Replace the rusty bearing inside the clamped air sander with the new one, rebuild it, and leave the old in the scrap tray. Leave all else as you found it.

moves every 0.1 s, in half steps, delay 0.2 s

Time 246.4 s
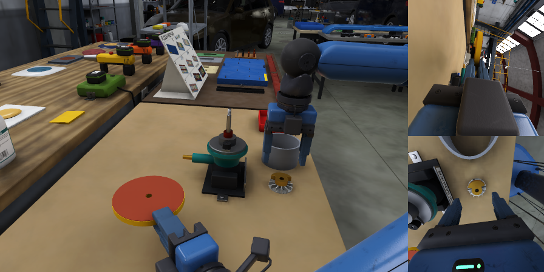C526 R547586390500600499599500487070e626523396 L483580338449500586500400500010e565520294

hold
hold
hold
R500516500
R500536500
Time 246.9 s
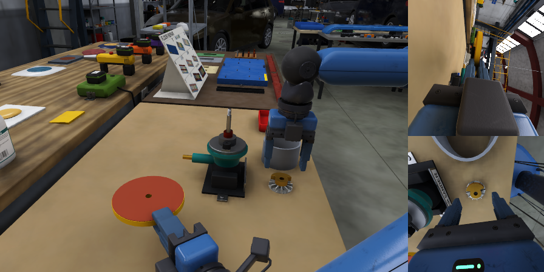C526 R547589391500600499599500487070e627523396 L482580338449500586500400500010e565520294

R499550502
R499554502500502500500
R500542500
R500526500
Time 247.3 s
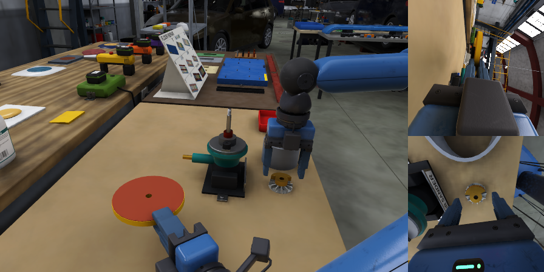C526 R547596391500600499599500487070e625523395 L483580338449500586500400500010e565520294

R500512500
R502502501500500500460
R500500500500500500460
R501500498500500500460
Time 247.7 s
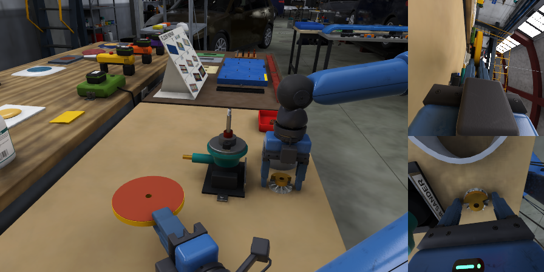C526 R547603391500600499599500486070e624522395 L482580338449500586500400500010e565520294

R500500500
R500500500
R500500500500500500460
R500500500500500500490
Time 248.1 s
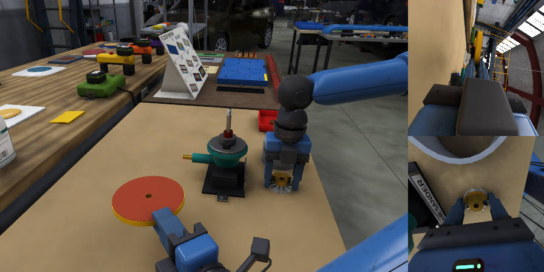C526 R547603391500600499599500486055e624522395 L482580338449500586500400500010e565520294

R500500500500500500490
R500500500500500500490
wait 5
R500482500
R500460500
R500436500
R501416498
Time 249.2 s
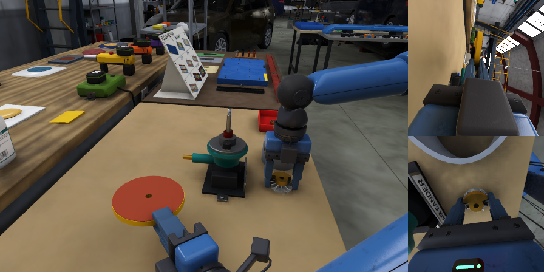C526 R547602391500600499599500486054e624522395 L482580338449500586500400500010e565520294

R500404500
R496400502
R482402506
R467406508
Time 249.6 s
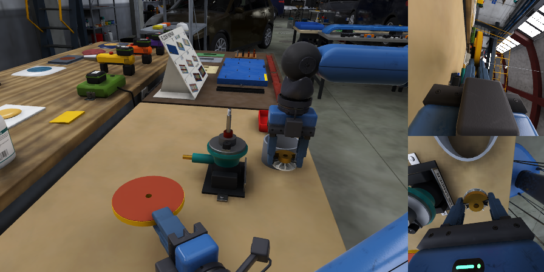C526 R547584391500600499599500486054e627523396 L483580338449500586500400500010e565520294

R451414514
R439424516
R428438520
R424452522
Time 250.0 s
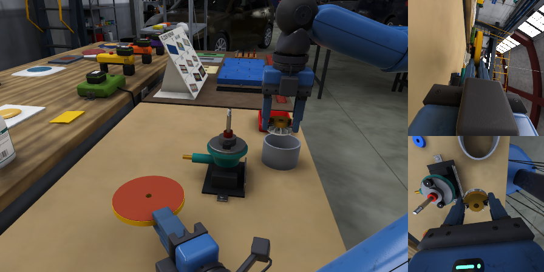C526 R540563393500600499599500486054e618522395 L483580338449500586500400500010e565520294

R422472520
R428490520502500501500
R443498517
R462500510
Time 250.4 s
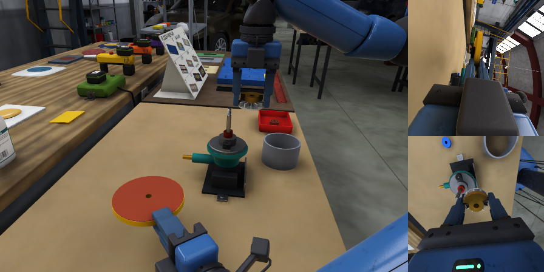C526 R523553397501600499599499486054e599518396 L482580338449500586500400500010e565520294

R483500504
R496498502
hold
hold
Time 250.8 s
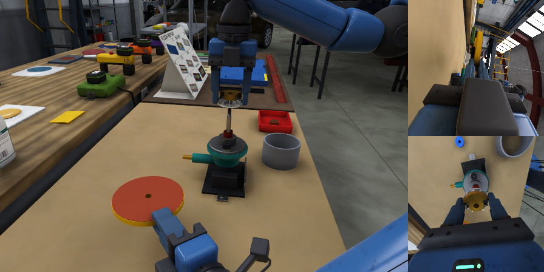C526 R514553400500600500599500486054e591514397 L482580338449500586500400500010e565520294

R501506498
R501516498
R501518498
R501518498
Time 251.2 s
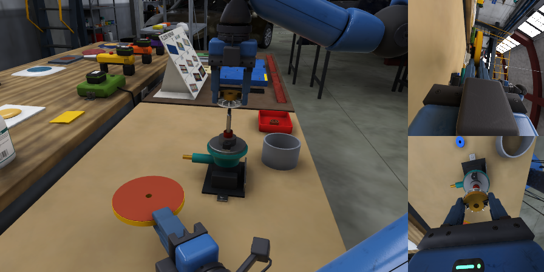C526 R514554400500600500599500486054e592515397 L483580338449500586500400500010e565520294

R503522500
R502526501
R500526500
R500528500
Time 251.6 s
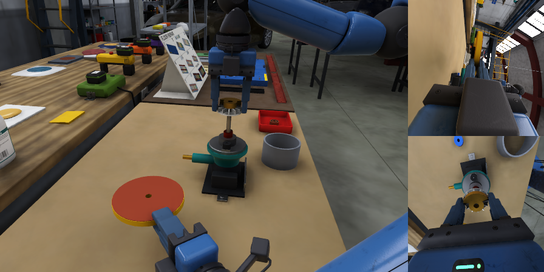C526 R514559400500600500599500486054e593515397 L482580338449500586500400500010e565520294

R500532500
R502536501
R503530500
R501520498
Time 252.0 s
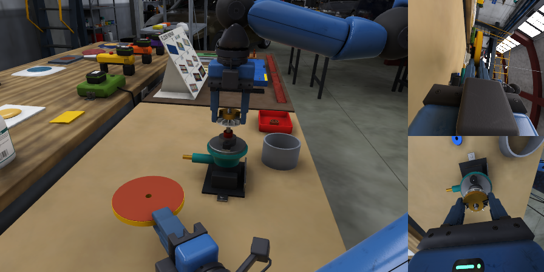C526 R514566400500600500599500486054e593515397 L482580338449500586500400500010e565520294

R500510500
hold
hold
hold
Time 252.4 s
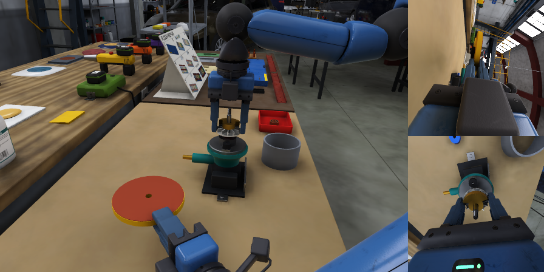C526 R514571400500600500599500486054e594516397 L483580338449500586500400500010e565520294

R500500500500500500511
hold
hold
hold
hold
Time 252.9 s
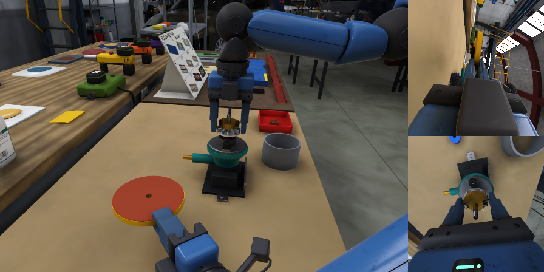C526 R514571400500600500599500486064e594516397 L482580338449500586500400500010e565520294

hold
R500492500
R500476500
R500454500
R501436498
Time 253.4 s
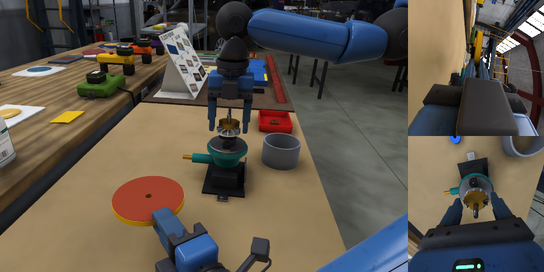C526 R514570400500600500599500486065e594516397 L482580338449500586500400500010e565520294

R510432506
R524440521
R543464536
R559498551
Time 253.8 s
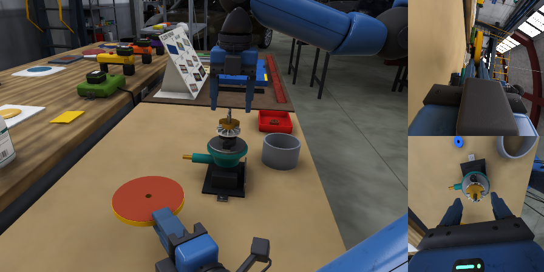C526 R516556401500600500599500486065e593515397 L482580338449500586500400500010e565520294

R565528556500500500481
R564546552
R558556546501500498461
R552562544
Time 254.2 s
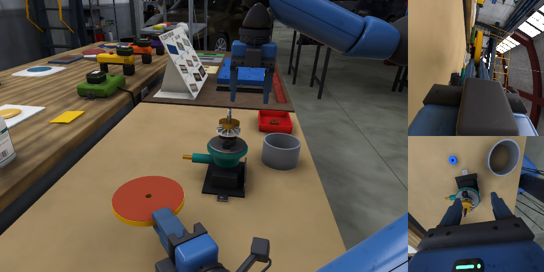C526 R528557412499600500599500486065e603519400 L482580338449500586500400500010e565520294

R544564538500500500461
R535562530500500500500
R526552522
R514538512
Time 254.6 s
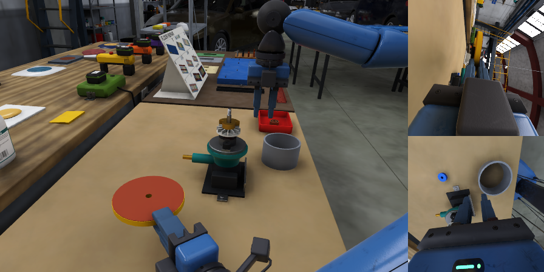C526 R539571421500600499599500486018e615521400 L482580338449500586500400500010e565520294

R505524504
R503510500
hold
hold
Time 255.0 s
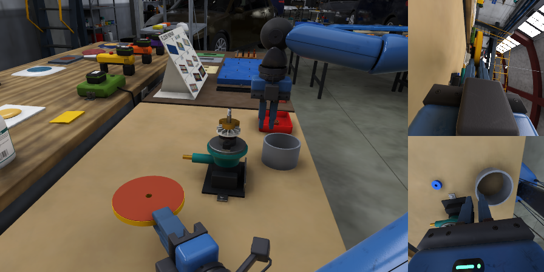C526 R542579423500600500599500486015e618522399 L483580338449500586500400500010e565520294

hold
R500514500
R500532500
R500542500
R501544498
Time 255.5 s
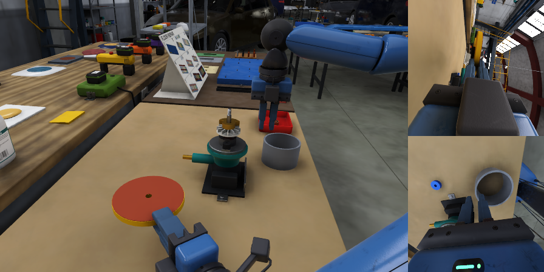C526 R542580423500600500599500486015e618522399 L483580338449500586500400500010e565520294

R501536498
R500524500
R500510500
R502502501500500500485
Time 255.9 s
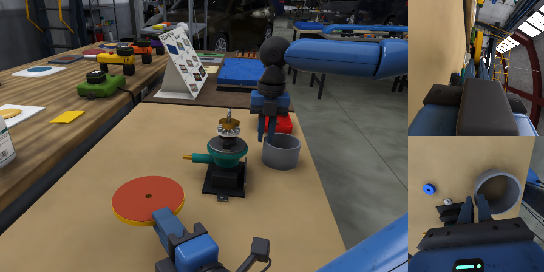C526 R542589423500600500599500486015e618522399 L482580338449500586500400500010e565520294

hold
R501502498
hold
hold
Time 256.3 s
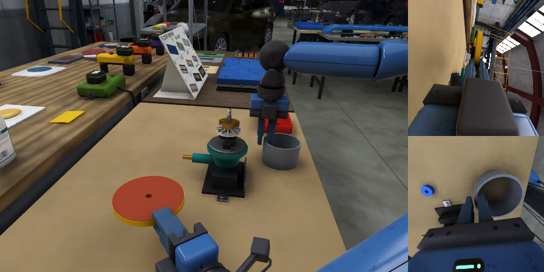C526 R542591423500600500599500486015e617522399 L483580338449500586500400500010e565520294

hold
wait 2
R500482500
R500458500
R496430499
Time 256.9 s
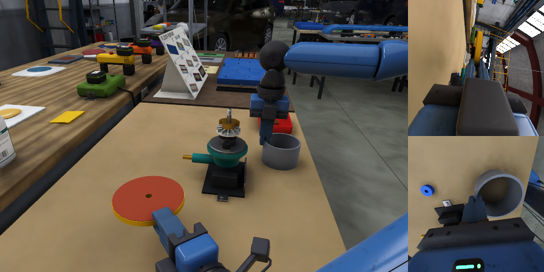C526 R542591423500600500599500486004e617522399 L482580338449500586500400500010e565520294

R490410494
R477402483500492500500
R465406476500484500500
R451412468500478500500
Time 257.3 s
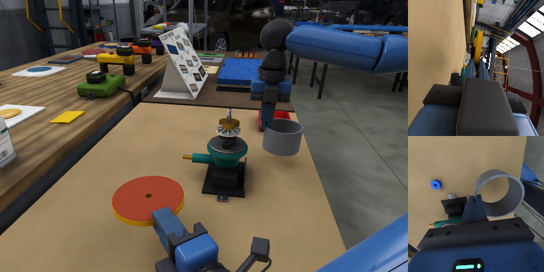C526 R541577423500600500599500486004e617522399 L482580338449500586500400500010e565520294

R440420462500476500500
R434422460500474506500
R433426459501474511500
R430436456502478513500
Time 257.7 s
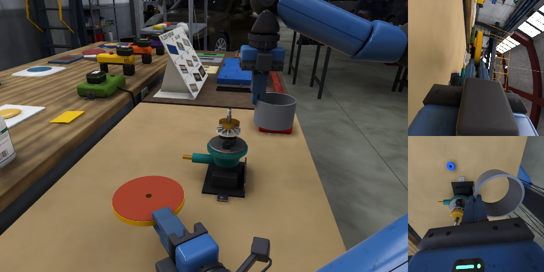C526 R531557416500600500600500501004e606520400 L483580338449500586500400500010e565520294

R428448455502482510500
R430468453499488502500
R433486456498496493500
R448494466498500490500
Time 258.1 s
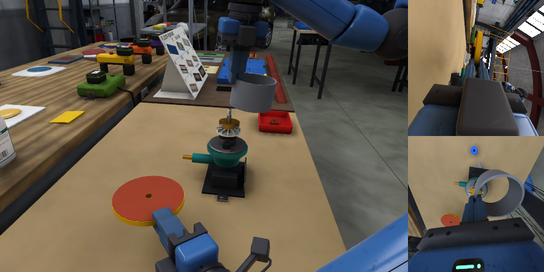C526 R515543406492600501598508518004e593515399 L483580338449500586500400500010e565520294

R465498476499500492500
R486498488
hold
R504498501
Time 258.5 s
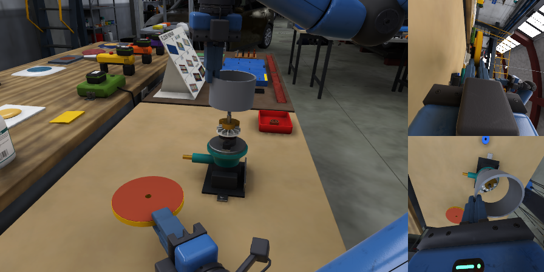C526 R503541398498600500598502520004e580508397 L482580338449500586500400500010e565520294

hold
R500500500
hold
R498500499
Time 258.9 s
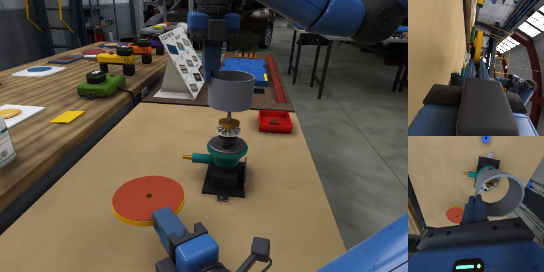C526 R503541398498600500598502520004e580508396 L483580338449500586500400500010e565520294

R498500499
hold
hold
R503512503500500497500
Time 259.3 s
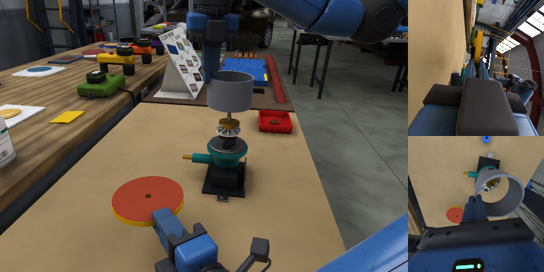C526 R502541398498600500598502520004e579508396 L482580338449500586500400500010e565520294

R503530503500500494500
R502548501
R502562501
R502568501
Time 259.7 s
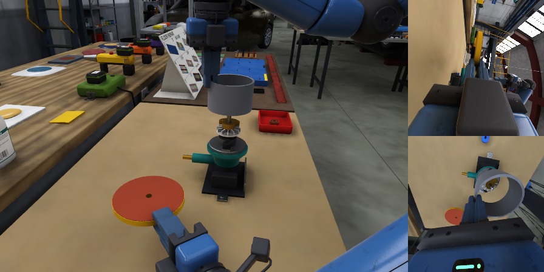C526 R503545398500600500598500520004e579508397 L483580338449500586500400500010e565520294

R500564500
R500550500
R501536498
R501526498
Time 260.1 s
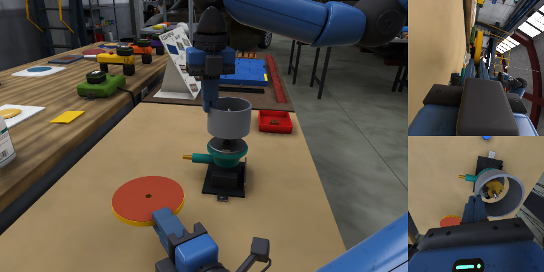C526 R503559398501600500598499520004e582509397 L482580338449500586500400500010e565520294

R500520500
R502516501
R502512501
R502508501
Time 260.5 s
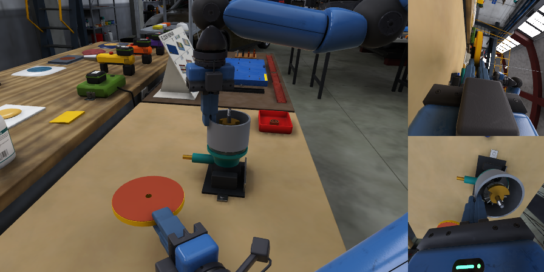C526 R503566398501600500598500520004e582510397 L482580338449500586500400500010e565520294

hold
hold
R500502500500500500511
hold
hold
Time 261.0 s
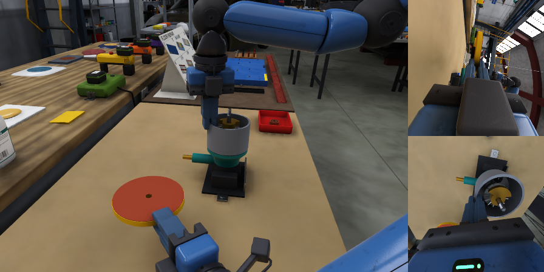C526 R503568398500600500598500520004e582510397 L483580338449500586500400500010e565520294

hold
hold
hold
R501488498
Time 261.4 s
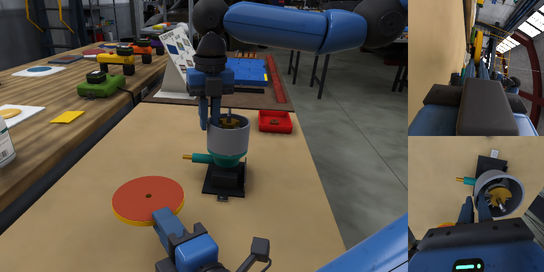C526 R503568398501600500598500520015e582510397 L482580338449500586500400500010e565520294

R501472498
R503458500
R502444501
R509448502500500500514
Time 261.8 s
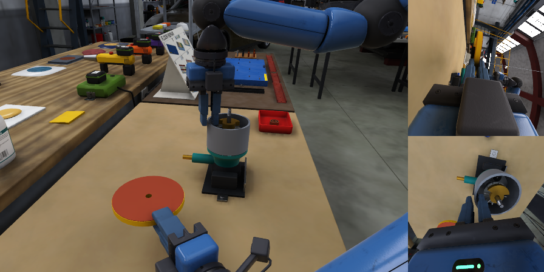C526 R503564398500600500598500520015e582510397 L482580338449500586500400500010e565520294

R516466503
R526484504500500500534
R532492506
R536500507500500500529
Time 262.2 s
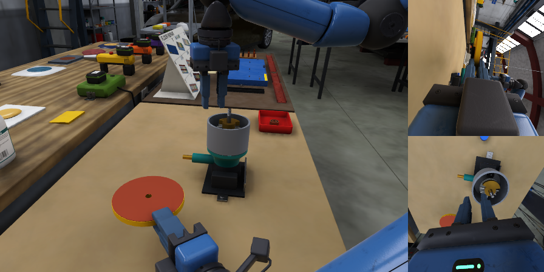C526 R505555398500600500598500520032e583510397 L482580338449500586500400500010e565520294

R533504507
R527516505500500497520
R519532503
R509536502500500500506
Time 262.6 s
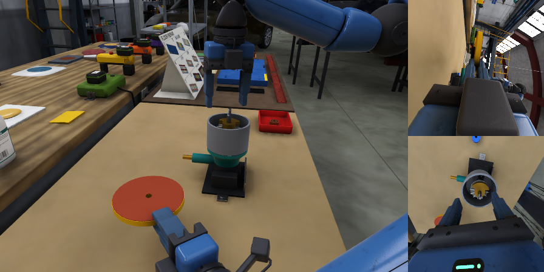C526 R513555400500600500598500520075e590514397 L483580338449500586500400500010e565520294

R502532501
R500526500
R501520498
R503516500
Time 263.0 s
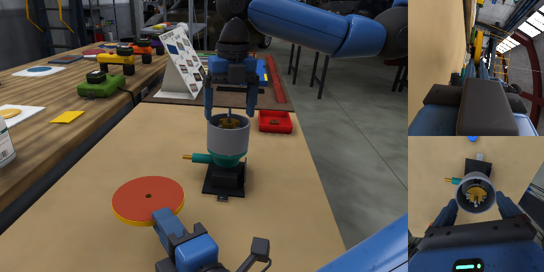C526 R514563400500600500598500520088e593515397 L482580338449500586500400500010e565520294

R500514500
R500520500
R500526500
R502530501
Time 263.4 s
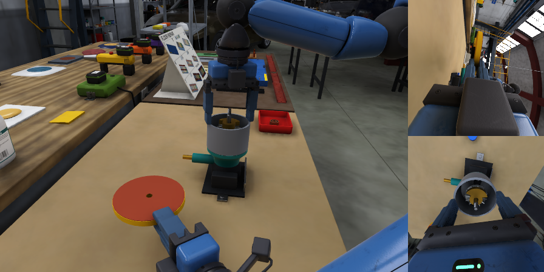C526 R514564400500600500598500520088e593515397 L483580338449500586500400500010e565520294

hold
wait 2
R502510501
R500488503
R499454504
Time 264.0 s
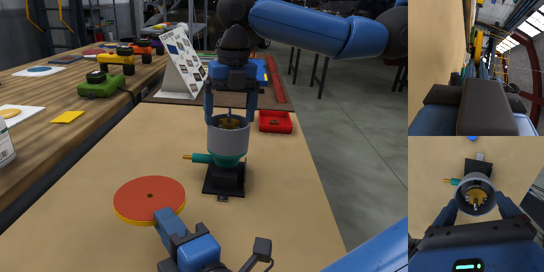C526 R514565400500600500598500520088e593515397 L483580338449500586500400500010e565520294

R498426512
R499446544
R498482580500502500490
R493514594500508500500
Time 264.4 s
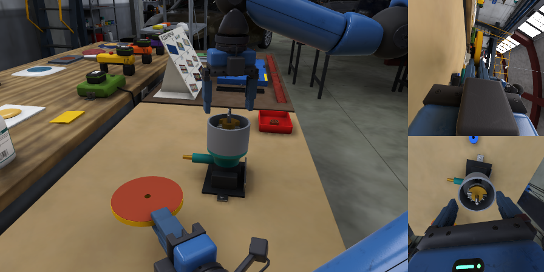C526 R514556402500600500598500520088e592515398 L482580338449500586500400500010e565520294

R490534592500518500468
R491552582500530500500
R493560570500536500460 L500498503
R496562554503536500474 L508486509500502500500
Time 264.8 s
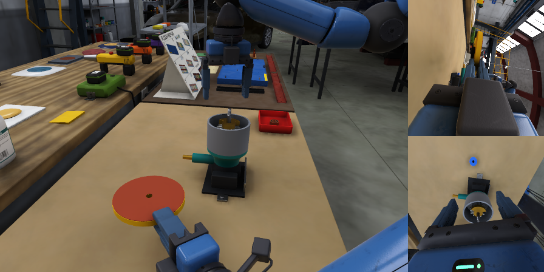C526 R513557420500600499599500513083e589513404 L483580338449500586500400500010e565520294

R498560540503530500500 L517470520502504501500
R499550526502516501500 L528450535502506501500
R500538513 L536436547502510501500
R502520504 L541426553502512501500
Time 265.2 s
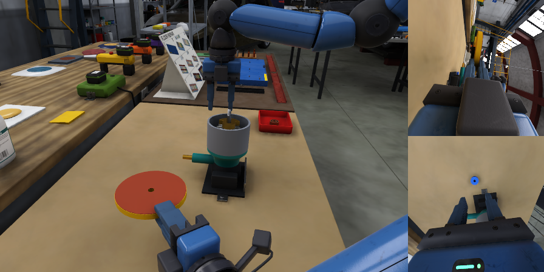C526 R511571433501600500599499487042e587511409 L484577341450500587500400500010e570521295

L541422556502512501500
L543426558502512501500
L545432562502512501500
L548446567502514501500
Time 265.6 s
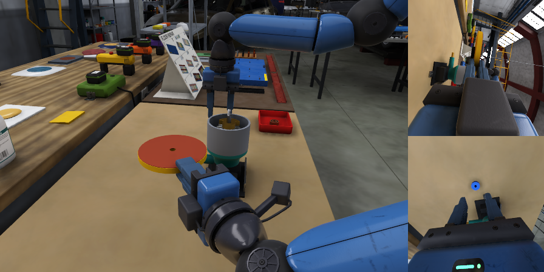C526 R511577435500600500599500486042e587511410 L492562352457500590500400500010e588523296

L549462568502514501500
L550476571502516501500
L550488571501516498500
L548498570500516500500
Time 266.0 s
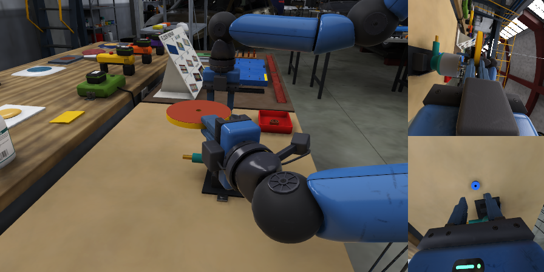C526 R511576435500600500599500486042e587511410 L503550367466500594500400500010e596522294

L545504565502516501500
L534504550502512501500
L524504534500508500500
L513502516
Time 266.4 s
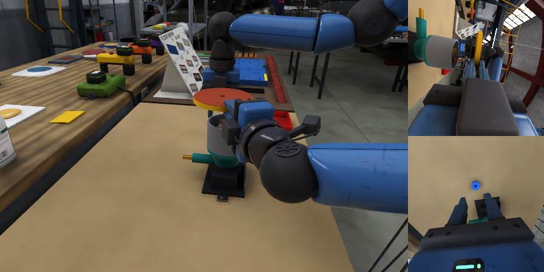C526 R511576435500600500599500486042e587511410 L514549383478500597500400500010e595522293

hold
hold
hold
L500500500
hold
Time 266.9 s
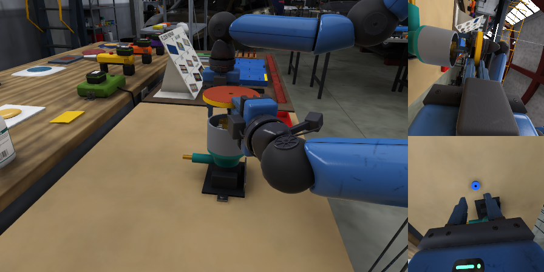C526 R511576435500600500599500486042e587511410 L517549387481500598500400500010e594522293

R502498501
hold
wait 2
R500514500 L500506500
R500532500 L500516500
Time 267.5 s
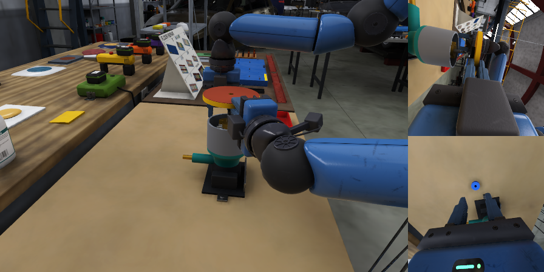C526 R511576435500600500599500486042e587511410 L517549387481500598500400500010e594522293

R500548500500502500500 L500520500
R500560500 L500520500
R500566500 L500520500
R499566502 L500520500
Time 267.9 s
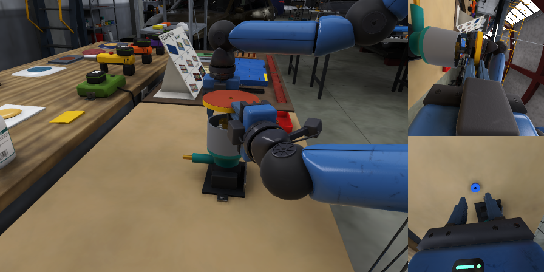C526 R511583435500600500599500485042e586510410 L517552387481500598500400500010e593522293

R500560500 L500522500
R500548500 L500522500
R498534499 L501524498
R500520500 L501520498
